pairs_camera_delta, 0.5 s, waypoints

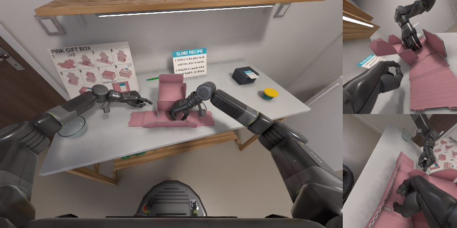R 43 25 635, 0 61 79, -100 -7 6, 27, tips 15 26 123, 21 67 124, 4 69 125, -13 73 122, -27 74 110. L -176 -43 686, 39 47 79, -87 46 16, 0, tips 33 -78 95, 29 -110 121, 5 -40 64, -10 -37 59, -22 -37 55. Base. Head 0 48. Camera 1332, 0 -62 -79

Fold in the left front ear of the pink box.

R: position x=+2 y=+11 z=+12 rotation rx=-0.3 ry=+0.2 rz=-0.2 grip=+6 thumb thumb_x=-1 thumb_y=-3 thumb_z=+1 index index_x=+0 index_y=+5 index_z=+1 middle middle_x=+0 middle_y=+2 middle_z=+1 ring ring_x=+0 ring_y=+0 ring_z=+0 little little_x=+0 little_y=+0 little_z=+0 | L: position x=-16 y=+22 z=-18 rotation rx=-1.5 ry=-4.2 rz=+5.2 thumb thumb_x=+0 thumb_y=+0 thumb_z=-1 index index_x=+0 index_y=+0 index_z=+0 middle middle_x=+0 middle_y=+0 middle_z=+0 ring ring_x=+0 ring_y=+0 ring_z=+1 little little_x=+0 little_y=+0 little_z=+0 | base forward=+0 left=+0 turn_left=+0.0 | head pan=+0.1 tilt=+0.1
